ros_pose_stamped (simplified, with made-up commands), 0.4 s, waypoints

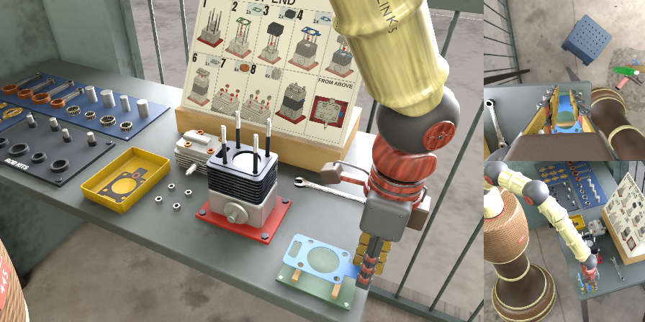R 690 -64 54, 0 0 -100, -71 -70 0, 24. Camera 403 -329 542, 24 75 -62, 95 -31 -1
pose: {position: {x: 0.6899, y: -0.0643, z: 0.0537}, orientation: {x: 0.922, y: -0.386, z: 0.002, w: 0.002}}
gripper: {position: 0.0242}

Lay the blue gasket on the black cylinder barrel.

pose: {position: {x: 0.6737, y: -0.0226, z: 0.2027}, orientation: {x: 0.922, y: -0.386, z: 0.001, w: 0.002}}
gripper: {position: 0.0156}
